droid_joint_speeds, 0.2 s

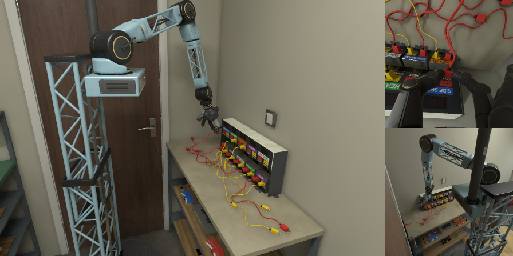R joints -49 65 -13 109 -10 -13 -55, 609 384 190, 35 13 -93, -35 94 0, 15, tips 0 -22 175, 30 126 156, 0 17 177, -30 126 156. Torso joints 954. Base. Camera 285 -1076 737, 11 94 -34, 99 -11 2

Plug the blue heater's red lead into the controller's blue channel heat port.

[0.02, 0.01, 0.01, -0.02, -0.01, 0.01, 0.00, 1.00, 0.000, 0.000, 0.000, 0.000, 0.000, 0.000, 0.000, 0.000, 0.000, 0.000, 0.000, 0.000, 0.000, 0.000, 0.000, 0.00]
